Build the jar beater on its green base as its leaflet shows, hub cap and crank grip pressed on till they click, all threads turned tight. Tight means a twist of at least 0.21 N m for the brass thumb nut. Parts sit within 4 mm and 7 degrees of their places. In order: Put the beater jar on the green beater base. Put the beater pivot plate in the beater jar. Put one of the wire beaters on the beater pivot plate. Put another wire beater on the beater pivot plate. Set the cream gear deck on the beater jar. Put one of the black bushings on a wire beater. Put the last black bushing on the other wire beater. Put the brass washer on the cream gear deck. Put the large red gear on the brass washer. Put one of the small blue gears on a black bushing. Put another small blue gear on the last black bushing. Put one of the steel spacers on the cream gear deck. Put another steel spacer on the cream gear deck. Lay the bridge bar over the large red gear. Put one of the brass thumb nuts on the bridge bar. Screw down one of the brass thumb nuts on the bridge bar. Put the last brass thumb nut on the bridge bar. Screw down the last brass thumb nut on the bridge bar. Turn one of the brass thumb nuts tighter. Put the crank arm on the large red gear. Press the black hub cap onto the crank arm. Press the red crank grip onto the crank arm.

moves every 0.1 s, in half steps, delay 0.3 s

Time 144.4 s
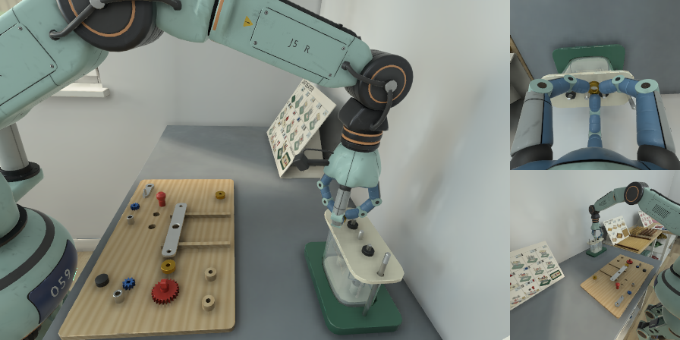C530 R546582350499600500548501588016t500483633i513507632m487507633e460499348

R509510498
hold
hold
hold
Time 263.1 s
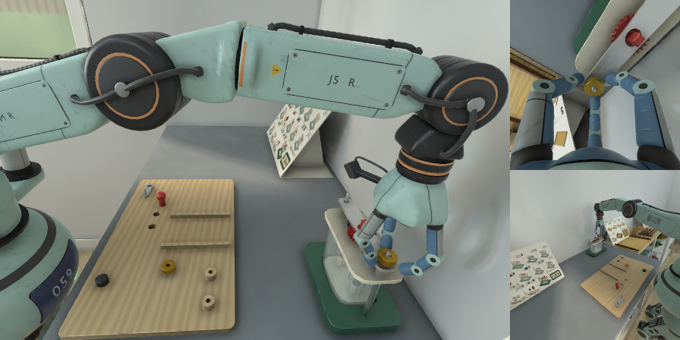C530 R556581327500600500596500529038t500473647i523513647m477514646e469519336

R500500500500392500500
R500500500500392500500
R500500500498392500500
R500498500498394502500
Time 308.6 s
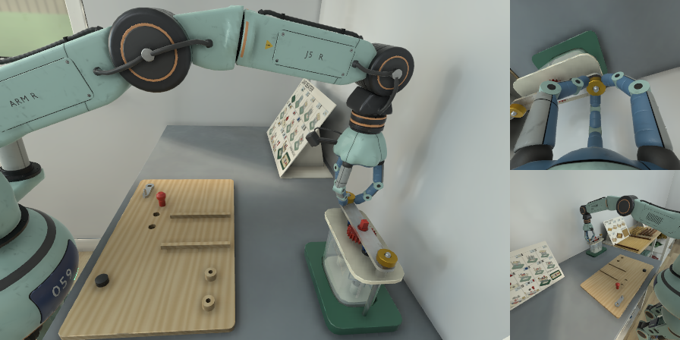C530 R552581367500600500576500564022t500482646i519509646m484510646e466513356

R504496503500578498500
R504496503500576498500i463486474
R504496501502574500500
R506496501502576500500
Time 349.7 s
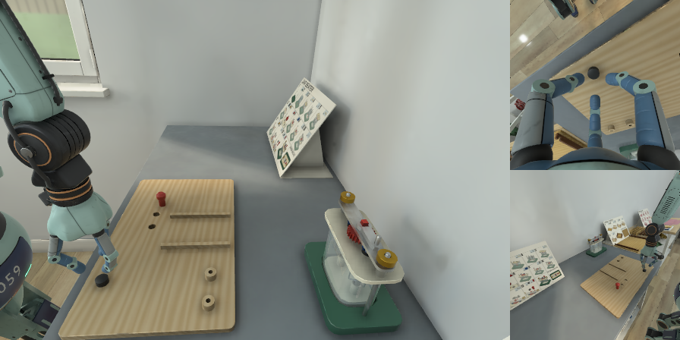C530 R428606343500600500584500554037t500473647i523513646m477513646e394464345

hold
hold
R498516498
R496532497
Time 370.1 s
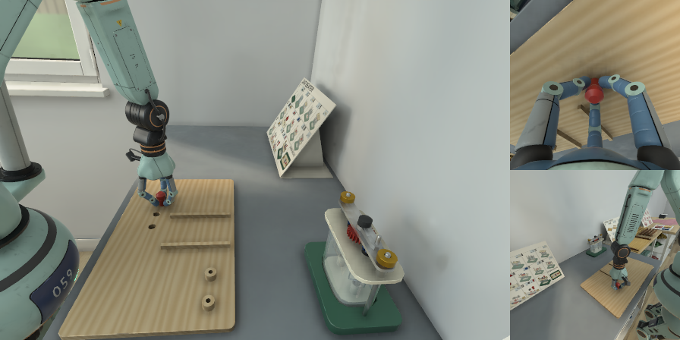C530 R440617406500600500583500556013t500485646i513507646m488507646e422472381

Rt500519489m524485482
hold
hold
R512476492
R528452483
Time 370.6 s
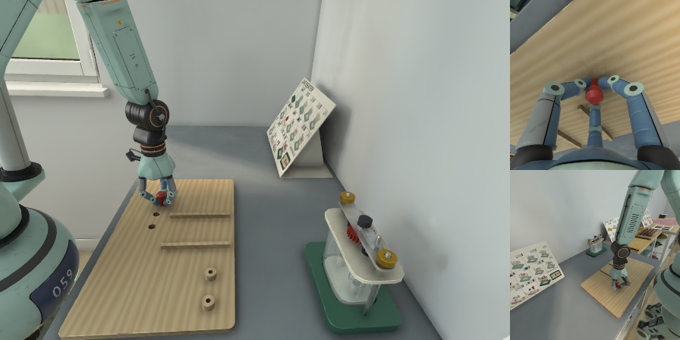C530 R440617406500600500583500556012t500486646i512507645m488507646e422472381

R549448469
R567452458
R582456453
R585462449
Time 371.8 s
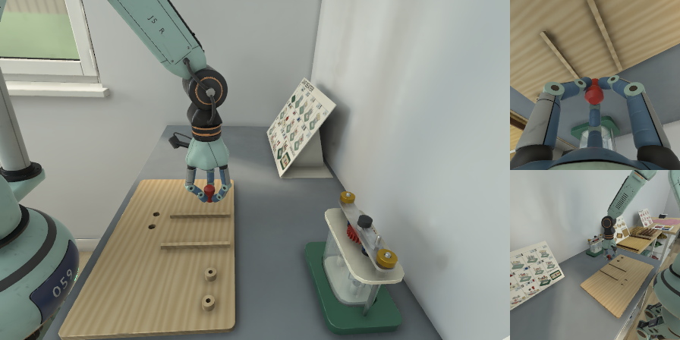C530 R480593381499600501583500556012t500486646i512507645m488507646e424466359

R585468449498500498500
R585468447
R587468447
R585470449t500520488i478487485m524485483
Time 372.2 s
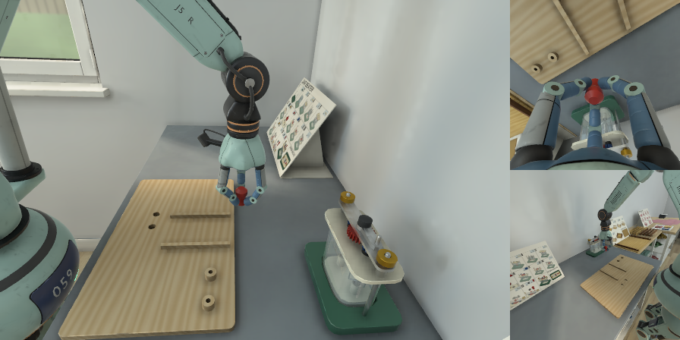C530 R499586369499600501583500556012t500486646i512507645m488507646e431469354

R585470449
R585468449
R585468447
R585470447
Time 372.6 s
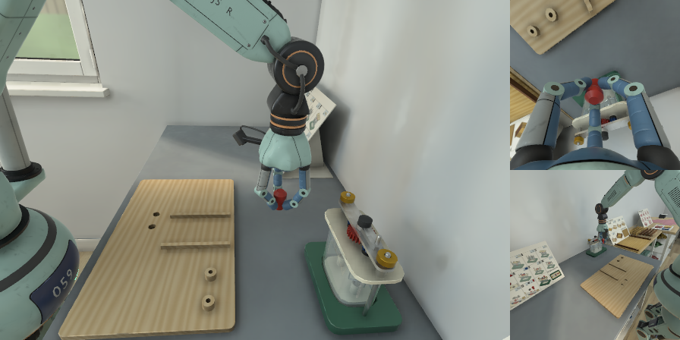C530 R518579357499600501583500556011t500486646i512507645m488507646e440475350

R587470447
R585472449
R580478452
R571486459
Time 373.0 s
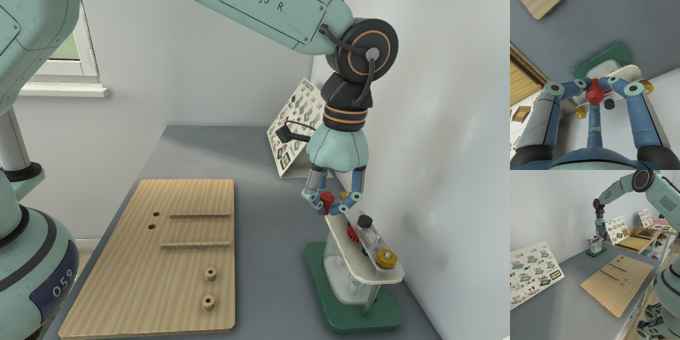C530 R537572345499600501583500556011t500487645i512507645m488506646e451486345

R548502472
R525518486
R511514494
hold
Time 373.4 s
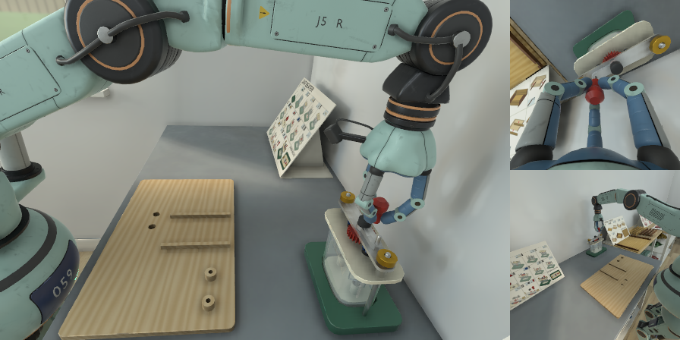C530 R553568335499600501583500556011t500487645i512507645m487506646e465507340

hold
hold
hold
hold
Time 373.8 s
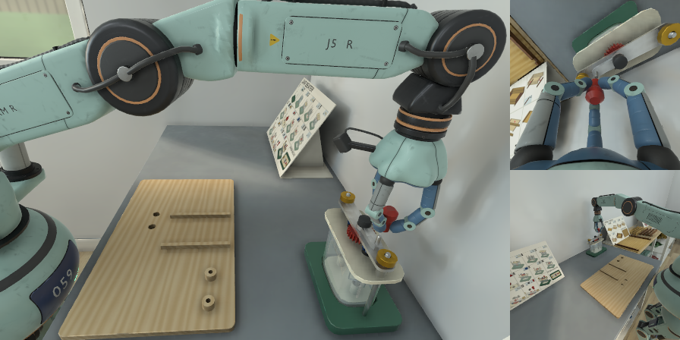C530 R555570334500600501583500556011t500487645i512507645m487506646e469515339

hold
R500502500498500500500
R500506502
R502508502
R502508500498500500500
R502510500
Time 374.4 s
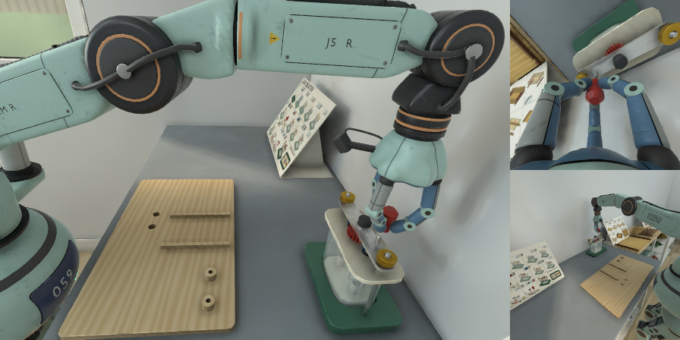C530 R555570334500600500583500556011t500487645i512507645m487506646e468515339

R500508502m525487482
R500508502498500500500
R502508502
R502508502
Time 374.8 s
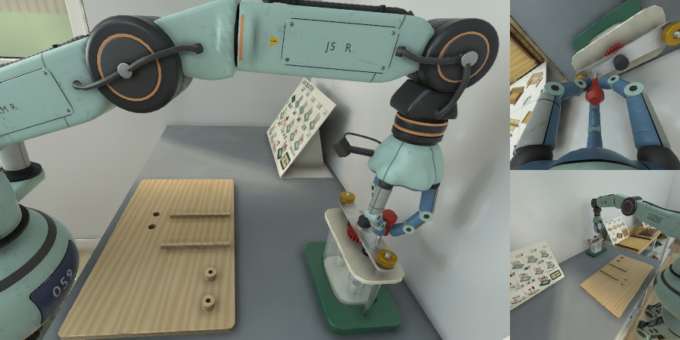C530 R555572334500600499583501556011t500487645i512507645m487506646e468515340

R500508500
R500506500
R500506500
R500508500
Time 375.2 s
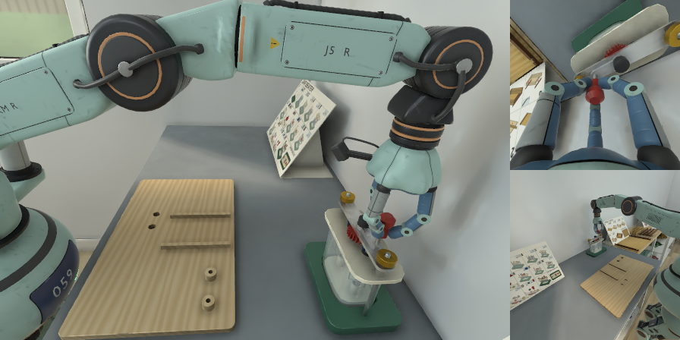C530 R555574335500600498583501556011t500487645i512507645m488507646e468514340

R500508500
R500506500
R498506500
R498506500m524484483
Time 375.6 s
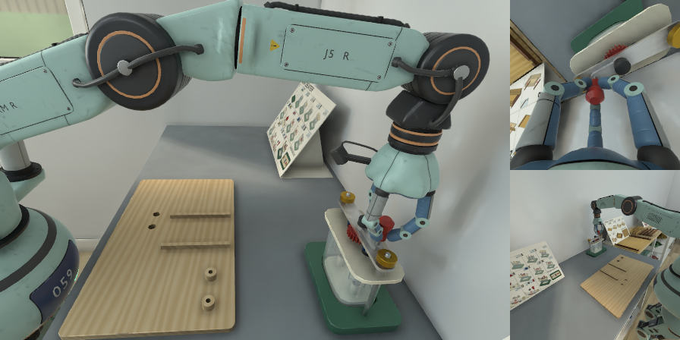C530 R555576335500600498583501556011t500487645i512507645m488507646e468514340

R498506500
R500506500
R500506500
R500508500
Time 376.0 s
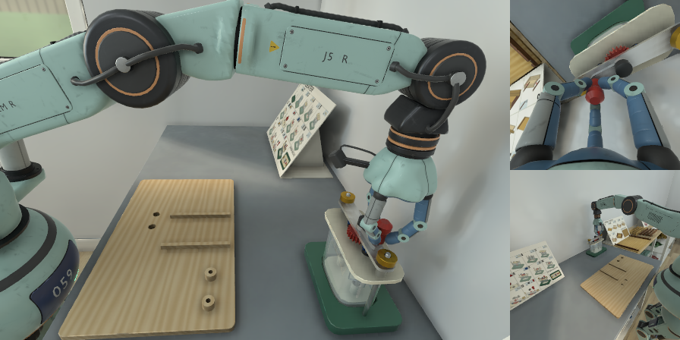C530 R555577334500600498583501556011t500487645i512507645m488507646e468513340

R498506500
R498504500
R500504500m525487482
hold
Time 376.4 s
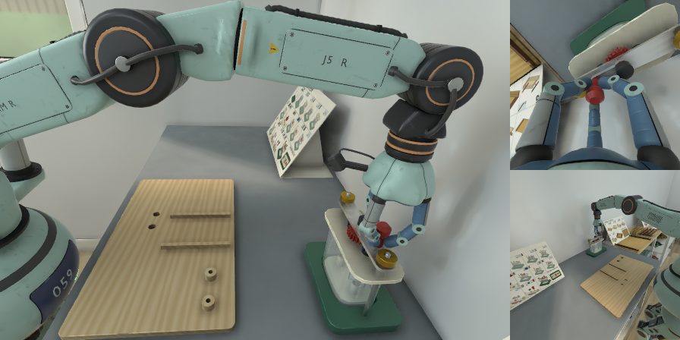C530 R555579335500600498583501556011t500487645i512507645m487506646e468513340

hold
hold
R500508500
R500510500
R502512500
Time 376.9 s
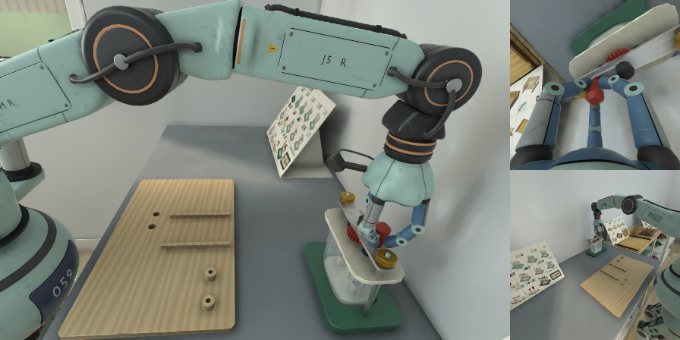C530 R555579334500600498583501556011t500487645i512507645m488507646e468513340

R502516500500500500500
R500518500
R500520500
R502522500
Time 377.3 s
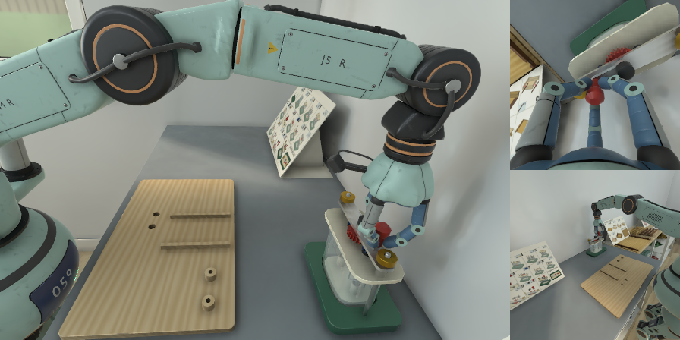C530 R555579334501600498583500556011t500487645i512507645m488507646e468513340

hold
Rt500518490i476486483
hold
hold
R502516500
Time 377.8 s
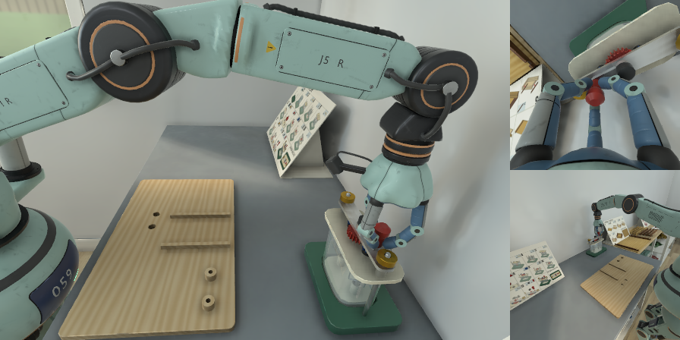C530 R555580335502600498583500556011t500487645i512507645m488507645e467512340

R502512500
R502508500
R502504498
R500500498
R500496500
R500496500
hold
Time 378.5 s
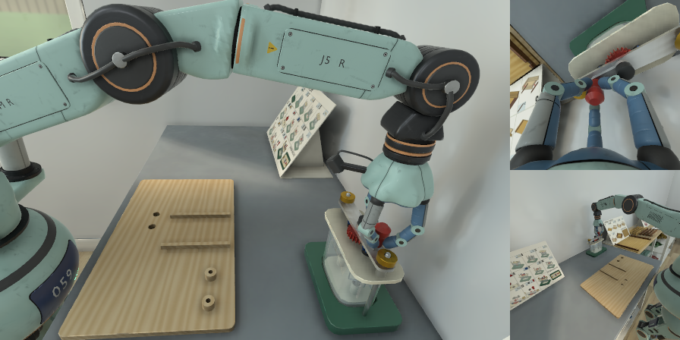C530 R555579335501600498583500556011t500487645i512507645m488506646e467513340

hold
Rt500510495i487493493m513493493
Rt500499500i499500500m501500500
Rt500498500i502501500m498501500
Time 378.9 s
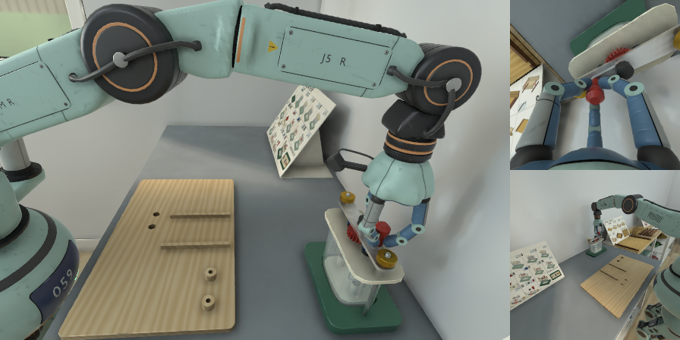C530 R555579335501600498583500556011t500487645i512507645m488506646e467512340

Rt500496500i503502500m497502500
Rt500492500i507504500m492504500
Rt500491500i508505500m492505500
Ri506503500m494504500
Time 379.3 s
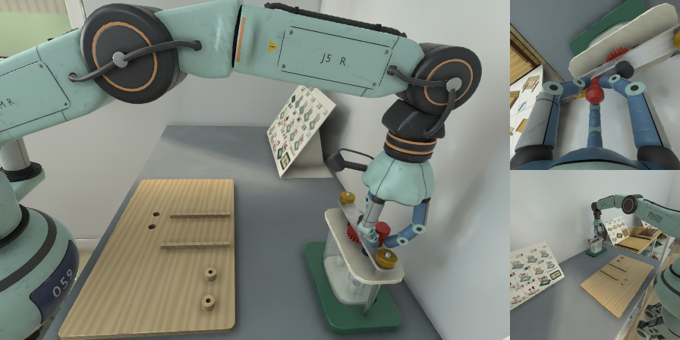C530 R555579335501600498583500556016t500484646i514508646m486508646e467512340

Rt500497501
Rt500497501i502501501m498502501
hold
Rm498501500
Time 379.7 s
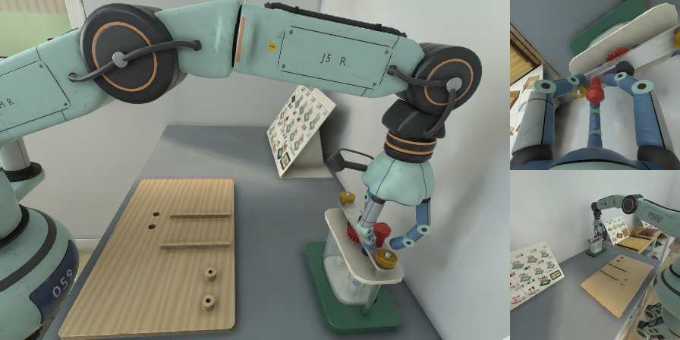C530 R555579334501600498583500556033t500476646i521512646m479512646e467512340

Ri501501500
Ri502501500
hold
hold
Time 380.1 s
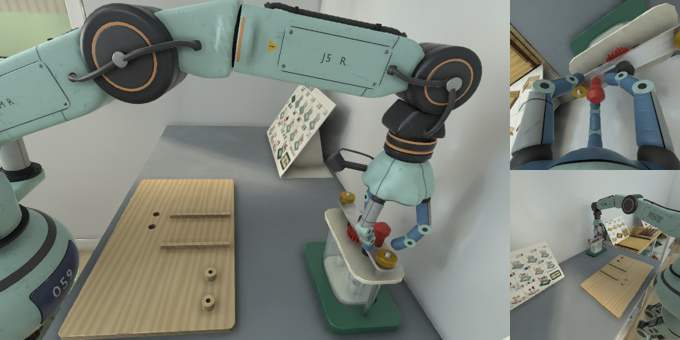C530 R555579334501600498583500556037t500473647i522513647m477514647e467512340

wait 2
Ri502501501
R500492500
R500468500
R498444500t500492500i508505500m493504500
R490434500t500489500i509505500m491505501
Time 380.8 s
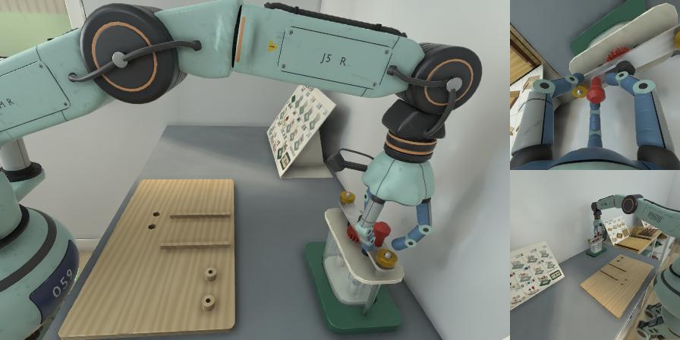C530 R555579334501600498583500556037t500473647i523513646m477514646e467512340

R484434501
R477446502m495503500
R475466501
R485484501
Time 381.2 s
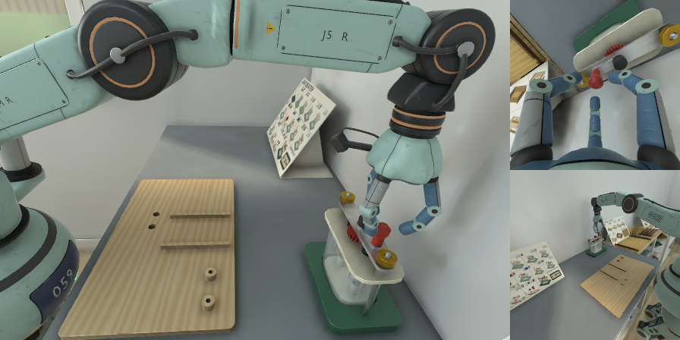C530 R554568334501600498583500556050t500467647i529517647m472516646e467510340

hold
hold
hold
hold
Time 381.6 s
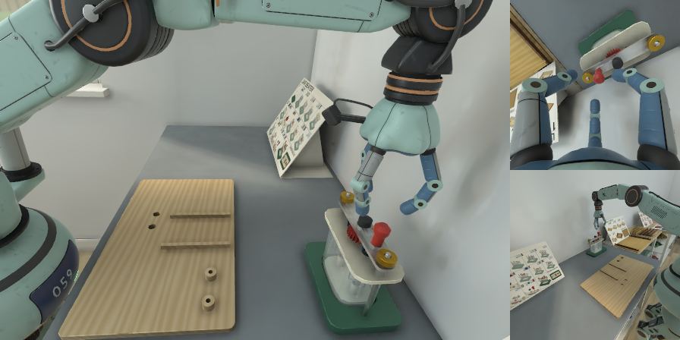C530 R550560335501600498583500556060t500462647i533519647m467519647e462502340

hold
hold
hold
hold
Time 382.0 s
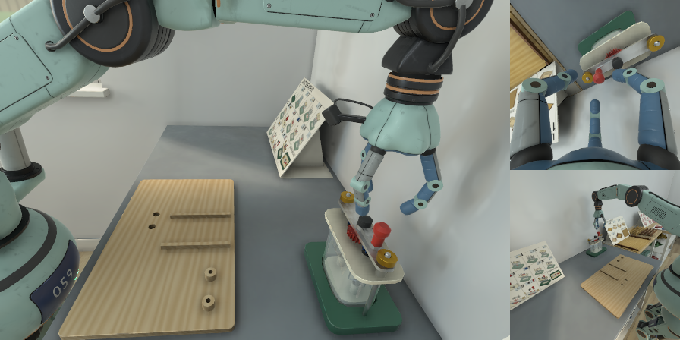C530 R550560335501600498583501556060t500462647i533519647m467519647e463502341

hold
hold
hold
hold
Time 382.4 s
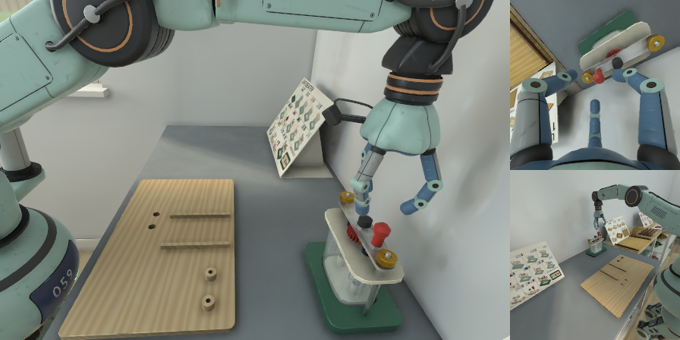C530 R550560335501600498583501556060t500462647i533519647m467519647e463502341

hold
hold
hold
hold
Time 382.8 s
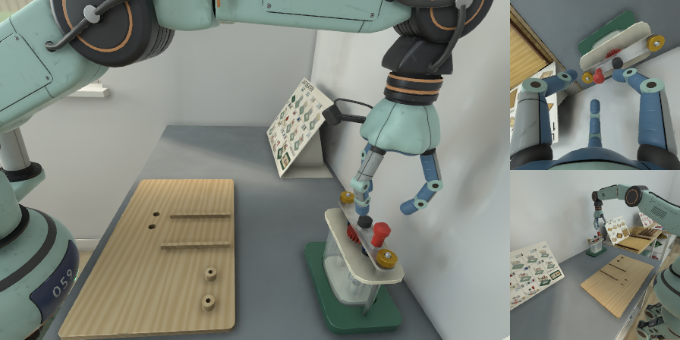C530 R550560335501600498583501556060t500462647i533519647m467519647e463502341

done
